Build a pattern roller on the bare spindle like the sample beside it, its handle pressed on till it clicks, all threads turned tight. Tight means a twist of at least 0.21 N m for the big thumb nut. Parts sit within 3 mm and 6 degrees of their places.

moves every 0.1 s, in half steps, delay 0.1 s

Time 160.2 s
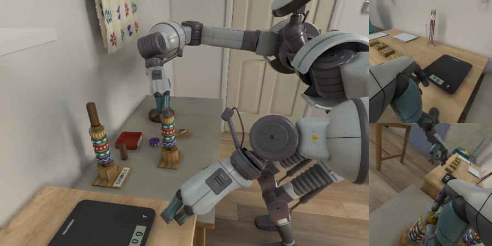C530 R482599432509600500504500400020t524530633i525586636m509554593e509549565 L497607337464587535569500572036t523481641i523403643m508446593e644540303

R500502500500512500500e504486509
R500498500500516500500t500499500i501495500
R501508502502534499500t500499499i500498499
R498496501501554502500t500503498i500497498m500500497
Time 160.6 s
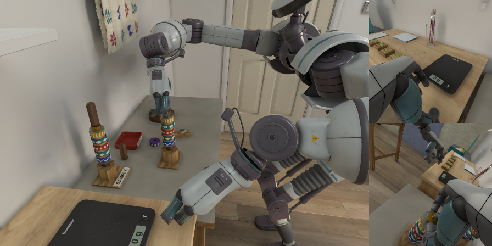C530 R483600432510600500494500400015t524532634i526580636m509554593e510545567 L497607337465587535569500572036t523481641i523403643m508446593e644540303

R502500504501566502500t501508497i501495497m500499496
R504498503499568503500i501494498e521422512
R501498502498570501500t501507498i501492498m500500496e514442502
R501500502500572500500t501507498m500500496e500490496
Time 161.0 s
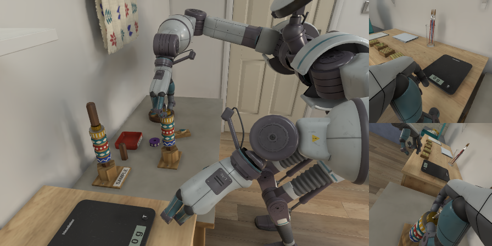C530 R483599433508600496452501413012t524534632i526580635m509553589e514532570 L497607337464587535569500572036t523481641i523403643m508446593e644539303

R501502502500576500500t500508498i501491497m500500496e486542489
R501500502501582502500m500500496e481534474
R501502502501588502500m500500496
R503500501504596503500e479468423
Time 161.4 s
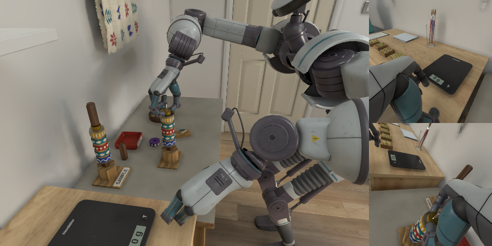C530 R483599433506599492414501450011t524535633i526579635m509554584e511537565 L497607337464587535569500572036t523481641i523403643m508446593e644539303

R504502500503604501500t501508497m500501497
R504502498504610500500e476464383
R502502499504616500500
R503502496506618499500m500501498e492440356
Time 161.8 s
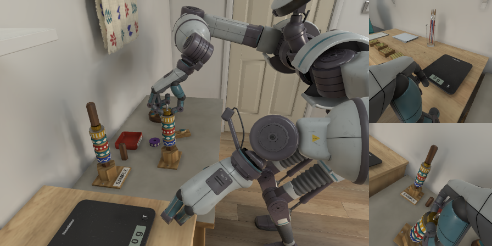C530 R483599433500599490402502519012t524535633i526579635m509554580e507531545 L497607337464587535569500572036t523481641i523403643m508446593e644540303

R505502496506616499500e510410354
R504498498507598501500e518416379
R504498498504558500500
hold
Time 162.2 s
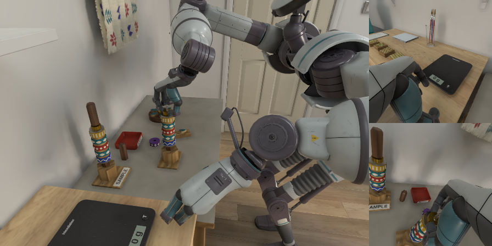C530 R483600432493600494439500579012t524535633i526579636m509555579e509518524 L497607337464587535569500572036t523481641i523403643m508446593e644540303

Rt501507498i501492497
R501500502502500499500t501504499i501495498m500501500
Rt501503499
R502500499500498500500t501502499i501498499
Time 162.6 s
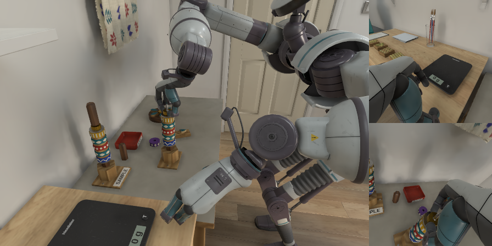C530 R483600433493600495442500581013t524535633i526580636m509556579e508519523 L497607337465587535569500572036t523481641i523403643m508446593e644540303

R500502500500494500500t500501500i500499500m500499500
R498502501500478500500t499500500i499500500e503492516
R498502501500454500500t499499500
R499500503500426500500t500499500i500501500e507490572
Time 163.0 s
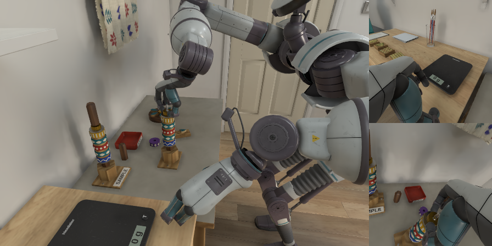C530 R483600432494600495434500575013t524534634i526581636m509555579e509517526 L497607337464587535569500572036t523481641i523403643m508446593e644540303

R499498503499402498500t500498500e510496601
R499496503497388499500t499495500i499504500e514506624
R497498504497382499500t499494500i499507499m500499506
R497500504497386499500t500496500m500498509e518534631
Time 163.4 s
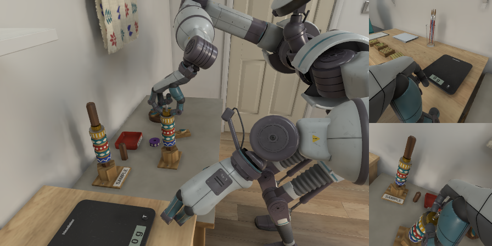C530 R483599432499600493402500518019t524530634i525584636m509555579e511518548 L497607337464587535569500572036t523481641i523403643m508446593e644539303

R496500502496394500500t501500500i500502500m500500511
R498498501496404500500i500499500m500501508e522520589
R498500501496414500500t500502500
R497496499497422499500m500500503e511522548
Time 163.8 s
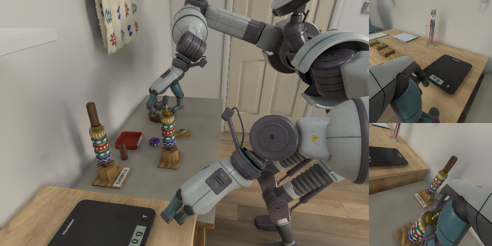C530 R483599433504600494414501450022t524529634i525587635m509554591e515523565 L497607337464587535569500572036t523481641i523403643m508446593e644539303

R497500499496426497500
R495498498496428497500
R497500499497430499500
R497502499497430499500
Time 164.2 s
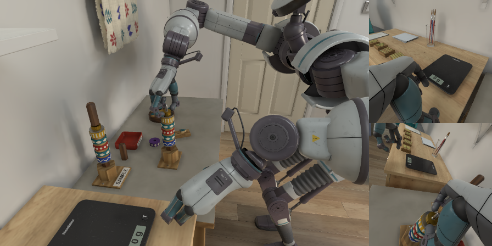C530 R483599432507600497449501414020t524530634i525587635m509554593e514532570 L497607337464587535569500572036t523481641i523403643m508446593e644540303

R497502499499428498500
R497502499499424498500
R499500498499438498500
R501500497499466498500
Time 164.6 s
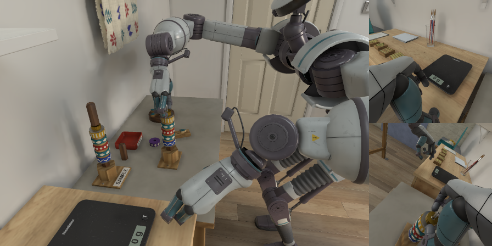C530 R482599432508600500496500400020t524530634i525587635m509554593e510548566 L497607337464587535569500572036t523481641i523403643m508446593e644540303

hold
hold
hold
hold
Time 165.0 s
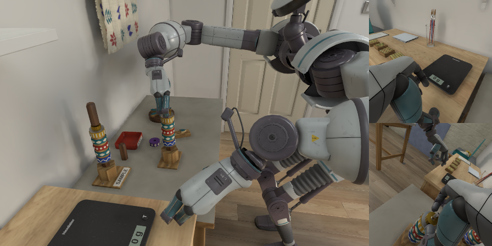C530 R482599432508600500505500400020t524530634i525587635m509554593e509549565 L497607337464587535569500572036t523481641i523403643m508446593e644540303

hold
R500502500500506500500t500503500i500496500
R501504502500510500500t500504500i501495500
R501502502500512500500i501495500
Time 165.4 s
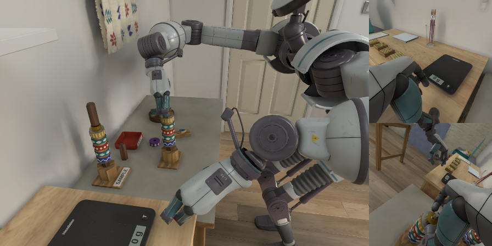C530 R482599432509600500502500400018t524531634i525585635m509554593e509548566 L497607337464587535569500572036t523481641i523403643m508446593e644540303

R500500500500516500500t500503500i501495500
R498500501500534500500t500499500i500498500e511460515
R499500503500554500500t500500499i500498499m500500499
R502498504500566500500t501504498i501496498m500500496
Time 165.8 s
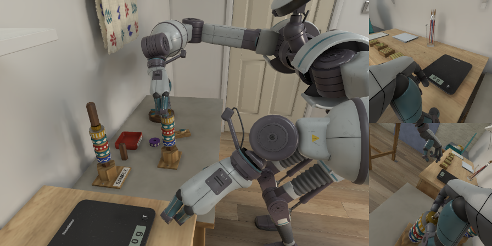C530 R482599432509600499485500401015t524532634i526581635m509554593e512541569 L497607337464587535569500572036t523481641i523403643m508446593e643539303

R504502503500570500500t501508497i501493497
R503500501501570502500m500500496e514444502
R500500500501570502500t501508497i501492497m500500496e502484495
R501500502501572502500m500500496e494504487
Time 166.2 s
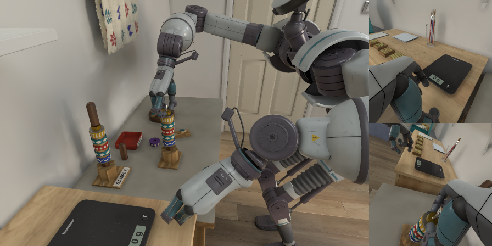C530 R483600433508600495441501419013t524534633i526580635m509554588e514532570 L497607337465587535569500572036t523481641i523403643m508446593e644540303

R499498503501578502500m500500496
R503500501501584502500t501507498m500500496
R504500498501592502500e485460430
R504500498503600501500m500500496
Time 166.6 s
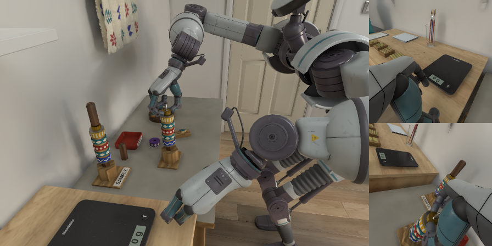C530 R483600433505600491408501461012t524535633i526580635m509554583e512529562 L497607337464587535569500572036t523481641i523403643m508446593e644540303

R502500499503610501500e478462384
R502500499503616501500e480470368
R504500498504618500500i501492497m500501498
R505500496506616499500e493468364
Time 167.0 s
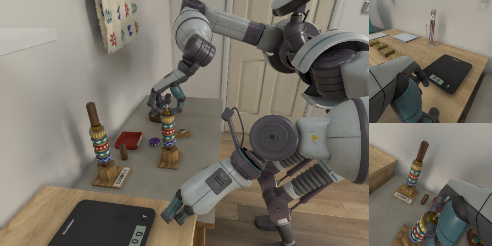C530 R483600433498599490406501535012t524535633i526580635m509554580e508524539 L497607337465587535569500572036t523481641i523403643m508446593e643540303

R505500496506604499500e509446374
R503498496504566500500
R503498501504526500500e507480463
hold
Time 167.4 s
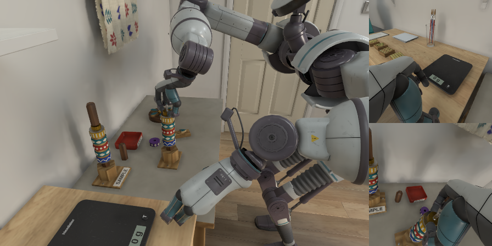C530 R483600432493600494442501581012t524535633i526580635m509555578e509517523 L497607337465587535569499572036t523481641i523403643m508446593e644540303

R502500504502500499500t501504498i501494498
Rt501502499i501496499
R501500497500498500500i500498499
R499502498500494500500t500501500i500499500
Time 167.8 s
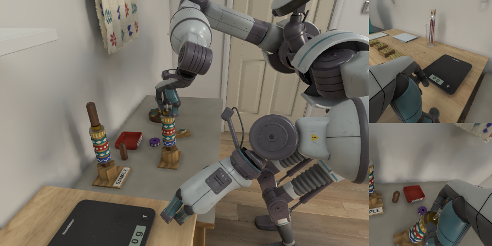C530 R483600433493600495442500581012t524535633i526580635m509555578e509517523 L497607337464587535569500572036t523481641i523403643m508446593e644539303

R498504501500482500500t499500500i500499500
R499502503500458500500t499499500i500500499
R498500501500432500500t499499500e508488563
R499498503499406498500t500498500i500501500
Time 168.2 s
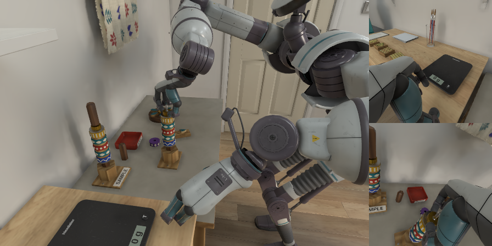C530 R483600432494600494427500569014t524534633i526581635m509555578e510516529 L497607337464587535569500572036t523481641i523403643m508446593e644540303

R499496503499390498500t499495501i499503500e513502622
R499496503497382499500t499494501i499506500m500499505e516518636
R499498503496384500500t499496500m500499507
R499500503496392500500t500500499m500501509e518542618
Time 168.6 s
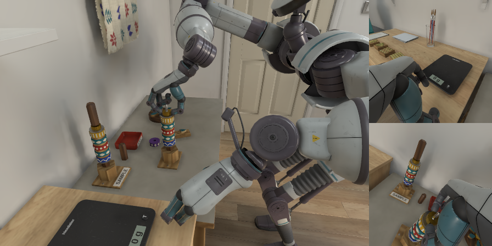C530 R483599432501600493400501501021t524528634i525586635m509555581e512519552 L497607337464587535569500572036t523481641i523403643m508446593e644539303

R496500502496402500500i500500501m500500508e521524592
R495496498496412500500i500499500m500500507e519516568
R496496497497420499500
R499500498497426499500
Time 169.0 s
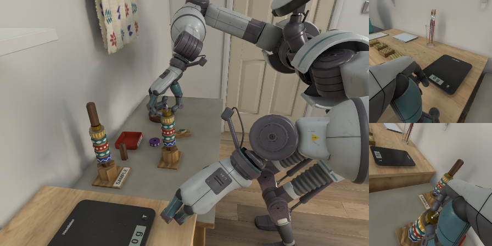C530 R483599433505600494420501440021t524529633i525587635m509554591e515523566 L497607337464587535569500572036t523481641i523403643m508446593e644540303

R497500499497428499500e496550529
R496500500496430497500m500500501
R497498499496430497500
R499500498497428499500e480580496
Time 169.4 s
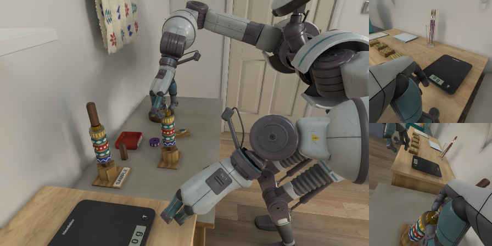C530 R482599433508600497457501410021t524529633i525586635m509555593e513534570 L497607337464587535569500572036t523481641i523403643m508446593e644539303

R499500498497426499500
R498500496499434498500e477566471
R499500498499460498500
hold
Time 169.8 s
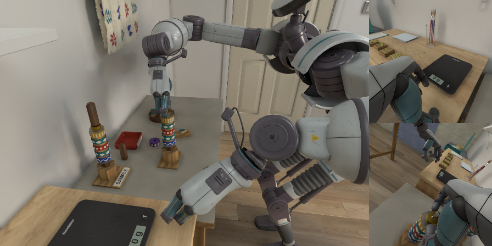C530 R482599432508600500502500400021t524529633i525586635m509555593e510547566 L497607337465587535569500572036t523481641i523403643m508446593e644540303

hold
hold
hold
hold
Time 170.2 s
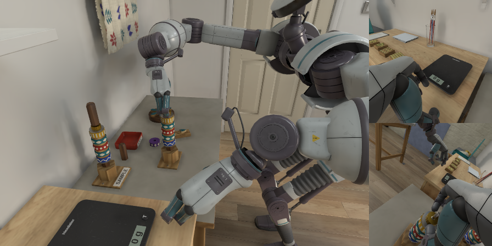C530 R483599432509600500504500400021t524529633i525586635m509555593e510547565 L497607337464587535569500572036t523481641i523403643m508446593e644540303

R499502498500504500500t500502500i500497500
R500502500500510500500t500505500i500495500
R500502500500512500500
R501500502500516500500i500495500
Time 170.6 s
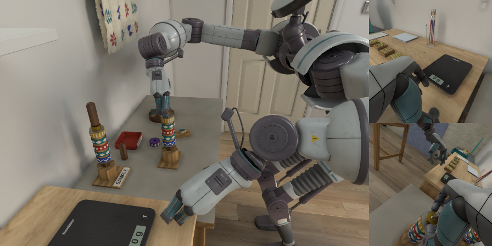C530 R482600432509600500500500400016t524532633i526583635m509555593e510546566 L497607337464587535569500572036t523481641i523403643m508446593e644540303

R498500501500534500500t500498500i500498500e513460518
R499500503500554500500t501500499i501498499m500500499
R501500502500566500500t501504498i501496498m500499496
R504502500500568500500t501508497i501494497e522416505
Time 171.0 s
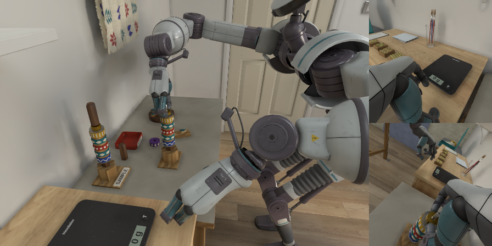C530 R482600432509600498474500404015t524532633i526581635m509555592e513536569 L497607337464587535569500572036t523481641i523403643m508446593e644539303

R503500501501568502500t501506498m500500496e517432499
R503500501501568502500t501507498i501492497m500500496e504480494
R501500502501570502500m500500496e488532494
R501502502501578502500m500500496e475564481
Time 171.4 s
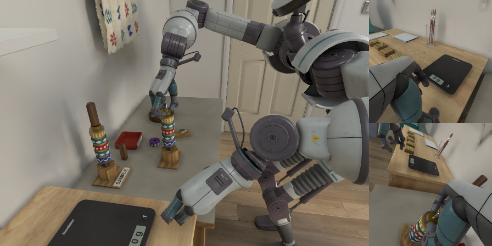C530 R483600432507600494433501426012t524534632i526581635m509554587e514530569 L497607337464587535569500572036t523481641i523403643m508446593e644540303

R501502502501588502500m500500496e472544456
R503502501501598502500
R502502499503606501500m500500496e474474404
R504502498504612500500
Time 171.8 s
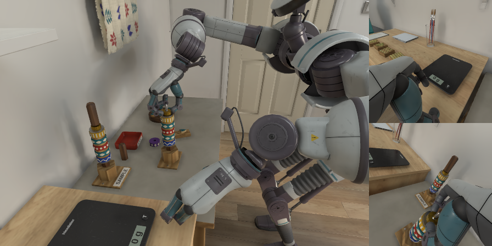C530 R483600433503600490402500478012t525535633i526581635m509554582e509534558 L497607337465587535569500572036t523481641i523403643m508446593e644540303

R504502498504616500500e476472370
R504502498504616500500m500502498e490446361
R503500496504616500500e508414357
R505500497504602500500e522404368
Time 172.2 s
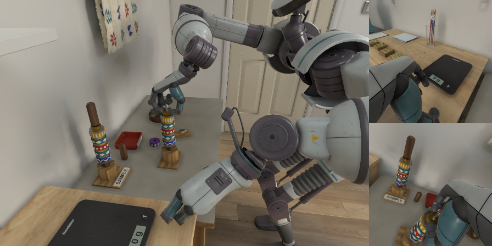C530 R483600433496600491416501554013t524535633i526581635m509555579e507524533 L497607337465587535569500572036t523481641i523403643m508446593e643540303

R504500498504564500500e519436418
hold
R499500503
hold
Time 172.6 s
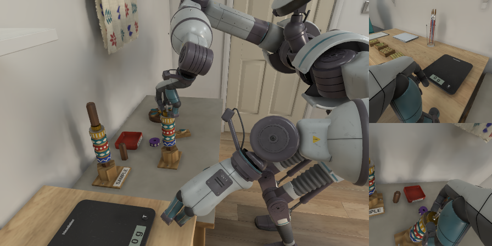C530 R483600432493600495442500581013t524535633i526581635m509556578e509516523 L497607337464587535569500572036t523481641i523403643m508446593e644539303

hold
hold
R502500499
R502498499
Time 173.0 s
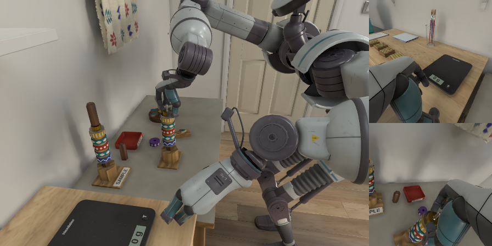C530 R483600433493600495442500581013t524535633i526581635m509556578e509516522 L497607337464587535569500572036t523481641i523403643m508446593e644539303

hold
R502498499
hold
hold
R502500499500496500500t500506498i501492497
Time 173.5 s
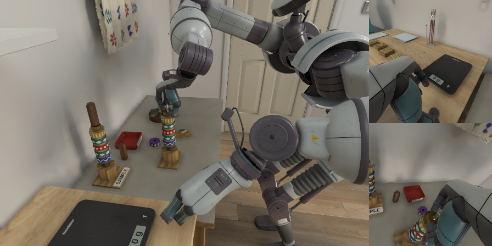C530 R483600432493600495442500581013t524535633i526581635m509556578e509516522 L497607337464587535569500572036t523481641i523403643m508446593e644539303

R502502499500486500500t500503499i500496499
R500500500500462500500t500499500i501500500
R498498501499438498500i500501500e506490559
R499498503499410498500t500499500i500501500
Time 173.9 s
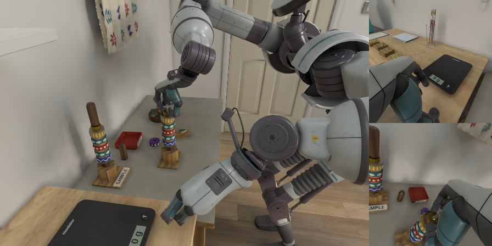C530 R483600432495600494424500566015t525534633i526582635m509556578e510515528 L497607337464587535569500572036t523481641i523403643m508446593e644539303

R497496504497392499500t500499500i500501500e513502620
R498498505497382499500t500498500i500502500e515516635
R497498504497382499500t500496500i500504500
R498500501496390500500t500497500e517540620
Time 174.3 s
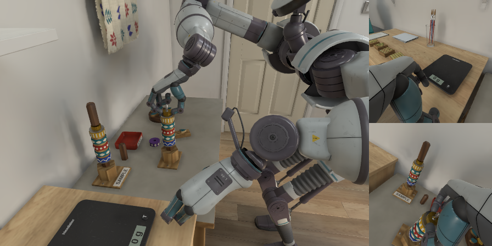C530 R483599432501600493400501495018t525531633i526584635m509556578e512517551 L497607337464587535569500572036t523481641i523403643m508446593e644539303

R496500500496402500500m500500501e519530597
R496500500496410500500i499501500m500499505e520518575
R497498499497420499500m500498509
R498500501497426499500m500498509
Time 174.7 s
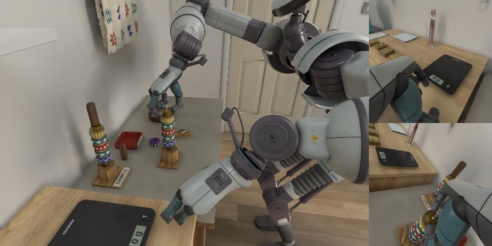C530 R483599432505600495422501437020t525530633i525586635m509555583e515522565 L497607337464587535569500572036t523481641i523403643m508446593e644540303

R497500499496428497500m500500507
R497502499496430497500m500500505e491556518
R496500497496430497500
R499500498497428499500m500500502
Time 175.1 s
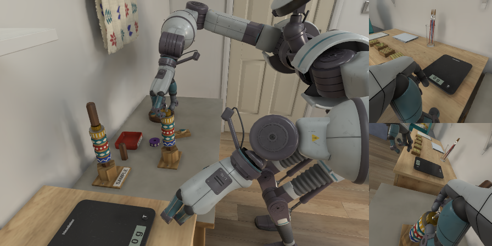C530 R483599432508600497461501408020t525530633i525586635m509554591e514532569 L497607337464587535569500572036t523481641i523403643m508446593e644540303

R499500498499426498500m500500502
R499502498499432498500e476574472
R499500498499456498500
hold
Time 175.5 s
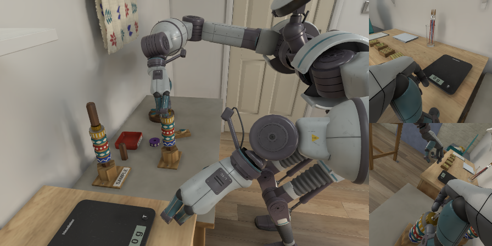C530 R482600432508600500503500400020t525530633i525586635m509554593e510546566 L497607337465587535569500572036t523481641i523403643m508446593e644540303

hold
hold
R500502500
hold
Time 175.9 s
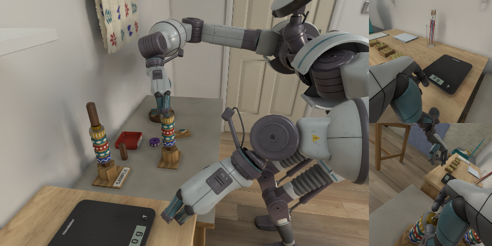C530 R483599432509600500504500400020t525530633i525586635m509554593e510546565 L497607337464587535569500572036t523481641i523403643m508446593e644540303

hold
R498502501
R498502501
hold
hold
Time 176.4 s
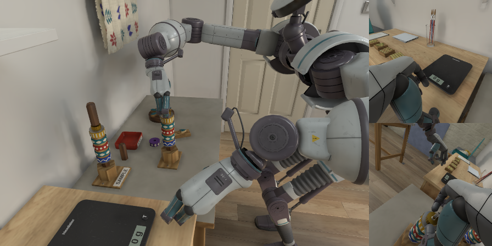C530 R482599432509600500504500400020t525530633i525586635m509554593e509547565 L497607337464587535569500572036t523481641i523403643m508446593e644540303

R500502500500504500500t499502500i500498500
R500502500500508500500t500505500i501495500
R500502500500512500500
R500500500500516500500i501495500e505482506
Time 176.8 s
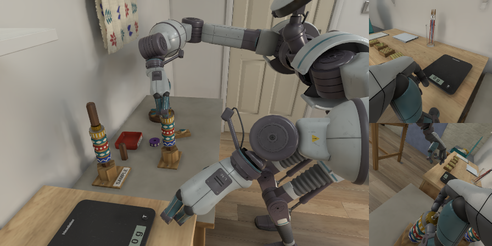C530 R482600432509600500499500400015t524533633i526583635m509554593e510546566 L497607337464587535569500572036t523481641i523403643m508446593e644540303

R501500502500534500500t500497500i500498500
R499500503500554500500t500500499i500498499m500500499e520432519
R502502504500566500500t500504498i500496498m500500496
R503500501501568502500t501508498i501494498
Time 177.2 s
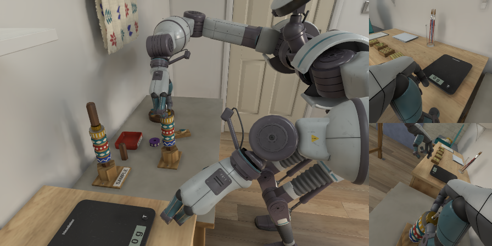C530 R482600432509600498468501405014t524533633i526580634m509554592e513535569 L497607337465587535570500572036t523481641i523403643m508446593e644540303

R503500501501566502500m500500496e517434499
R501500502501568502500t501508498i501492498m500500496e503484496
R501502502500570500500m500500496e488538497
R501504502500578500500m500500496e475568485
